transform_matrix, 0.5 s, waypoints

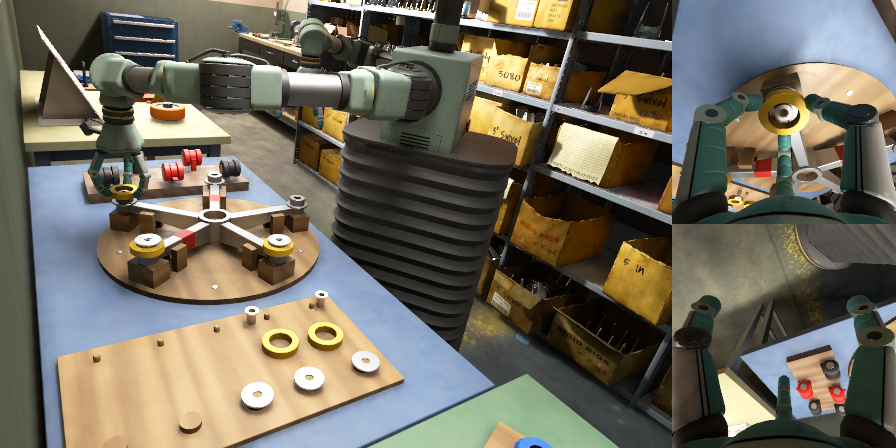R 428 -144 199, 0 0 -100, 0 100 0, 142, tips 0 -82 147, 71 41 147, -71 41 147. L 575 458 104, 1 -1 -100, 53 -85 1, 53, tips 0 34 146, 29 -17 146, -31 -17 146. Base. Camera -177 1191 523, 29 -86 -42, -92 -37 12
right matrix: -1.000 0.000 -0.002 0.428 0.000 1.000 -0.001 -0.144 0.002 -0.001 -1.000 0.199; gripper: 0.142; thumb: 0.000 -0.082 0.147; index: 0.071 0.041 0.147; middle: -0.071 0.041 0.147
left matrix: 0.848 0.529 0.015 0.575 0.529 -0.848 -0.007 0.458 0.009 0.014 -1.000 0.104; gripper: 0.053; thumb: 0.000 0.034 0.146; index: 0.029 -0.017 0.146; middle: -0.031 -0.017 0.146
base: 0.000 0.000 0.000

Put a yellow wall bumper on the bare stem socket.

left matrix: 0.848 0.529 0.016 0.575 0.529 -0.848 -0.007 0.458 0.009 0.014 -1.000 0.092; gripper: 0.038; thumb: 0.000 0.015 0.140; index: 0.006 -0.004 0.136; middle: -0.007 -0.003 0.136
